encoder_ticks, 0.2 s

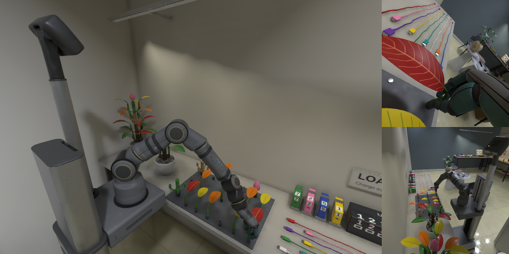R joints 47 50 -10 93 -57 26 104, 289 -464 50, 0 0 -100, -29 -96 0, 5, tips 12 31 105, 20 48 106, 5 49 105. Torso joints 582. Base. Camera -283 -624 715, 74 59 -34, 62 -78 -2
2585,2612,1930,3110,1397,2340,3235,5,12,31,105,20,48,106,5,49,105,582,0,0,2048

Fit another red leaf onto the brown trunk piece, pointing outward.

2588,2603,1933,3114,1400,2344,3227,0,13,38,103,20,44,105,5,48,104,582,0,0,2048
